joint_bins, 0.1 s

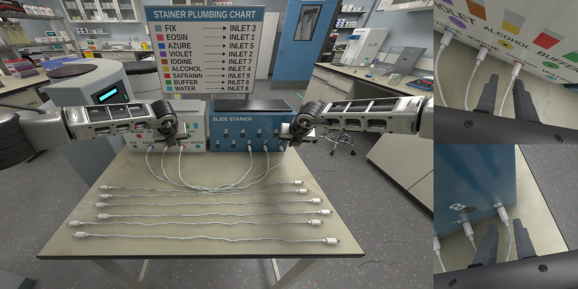R joints 103 40 -124 79 -101 48 -122, 625 -292 88, 49 -9 -86, -19 -98 0, 23. L joints 91 31 -101 82 -117 68 -109, 614 171 98, 50 10 -86, 21 -98 0, 23. Torso joints 425. Base. Head 0 37. Camera 127 0 462, 80 0 -60, 0 -100 0

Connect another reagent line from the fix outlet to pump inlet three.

133 128 127 136 123 138 150 54 131 132 128 134 129 138 141 54 128 128 128 128 128 128
